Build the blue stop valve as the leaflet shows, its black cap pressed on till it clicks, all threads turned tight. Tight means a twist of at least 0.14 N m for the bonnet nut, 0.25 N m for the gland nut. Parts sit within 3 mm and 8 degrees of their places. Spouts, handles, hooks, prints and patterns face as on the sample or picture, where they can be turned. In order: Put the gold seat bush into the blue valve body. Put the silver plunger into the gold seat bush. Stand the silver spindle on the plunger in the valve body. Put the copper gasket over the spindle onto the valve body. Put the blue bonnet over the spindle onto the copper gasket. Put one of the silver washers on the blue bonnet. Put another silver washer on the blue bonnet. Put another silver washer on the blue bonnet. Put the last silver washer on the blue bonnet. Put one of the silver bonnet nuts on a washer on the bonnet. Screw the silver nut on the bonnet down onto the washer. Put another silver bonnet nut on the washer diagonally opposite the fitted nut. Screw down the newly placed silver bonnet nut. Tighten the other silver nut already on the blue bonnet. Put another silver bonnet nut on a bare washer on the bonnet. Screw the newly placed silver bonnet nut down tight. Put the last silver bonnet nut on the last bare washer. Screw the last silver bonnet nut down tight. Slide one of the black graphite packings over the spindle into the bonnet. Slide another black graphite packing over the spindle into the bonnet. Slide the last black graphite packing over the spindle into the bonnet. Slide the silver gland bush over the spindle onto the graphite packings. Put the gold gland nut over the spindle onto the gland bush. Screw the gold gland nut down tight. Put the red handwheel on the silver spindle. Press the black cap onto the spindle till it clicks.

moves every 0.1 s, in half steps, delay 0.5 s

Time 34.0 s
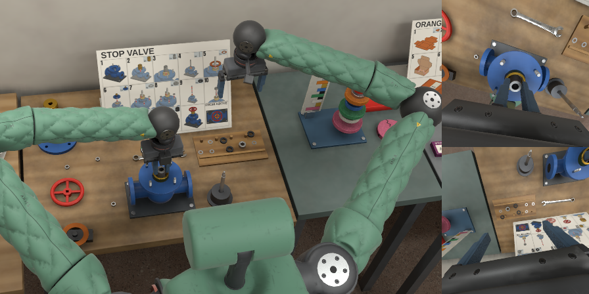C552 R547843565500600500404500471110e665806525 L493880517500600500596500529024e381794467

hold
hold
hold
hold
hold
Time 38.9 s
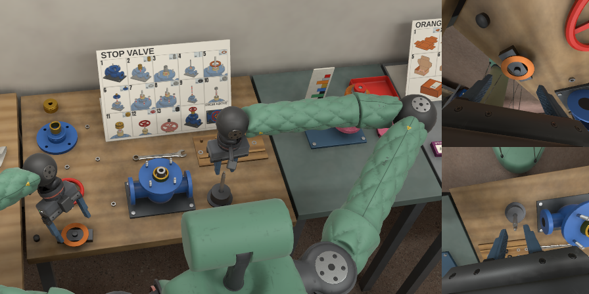C552 R539879518500600500404500471034e664818528 L435900477537588472560500580094e342824392

R502520498
R502510498
hold
hold
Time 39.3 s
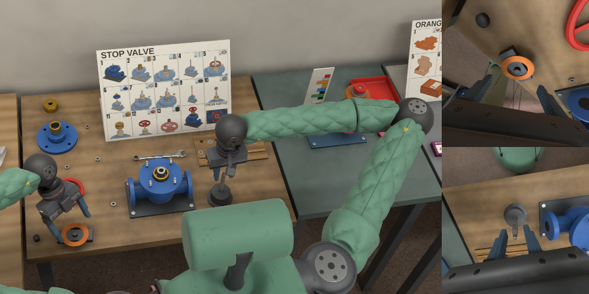C552 R539888518500600500404500471034e664821529 L435900477537588472560500580094e342824392

hold
R504498499502500500466
hold
hold
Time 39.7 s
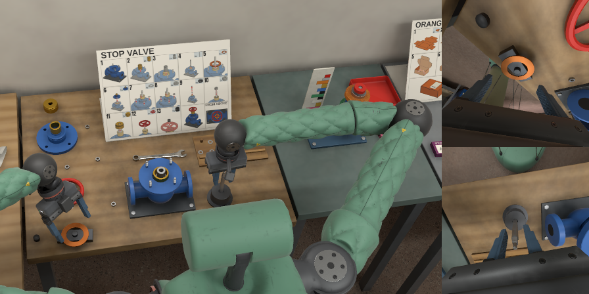C552 R539891518500600500404500471034e663823529 L435900477537588472560500580094e342824392

R502498498
hold
hold
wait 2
R502482498
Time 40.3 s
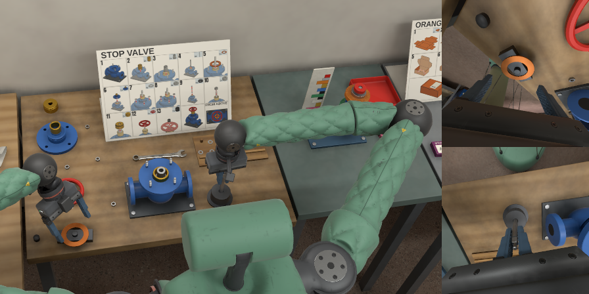C552 R539891518500600501404500471011e663823529 L435900477537588472560500580094e342824392

R502464498
R502442500
R500430498e500468498
R492422497e488464504
R477422497e473462512
R457432497e448462523
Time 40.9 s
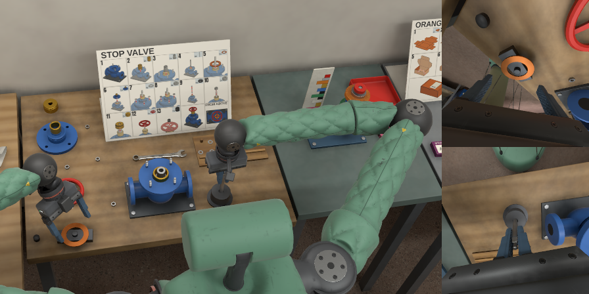C552 R539886518500600501404500471011e663822529 L435900477537588472560500580094e342824392

R439440498e431462531
R423440496e414462537
R415440495e404462537
R408438494e400464535
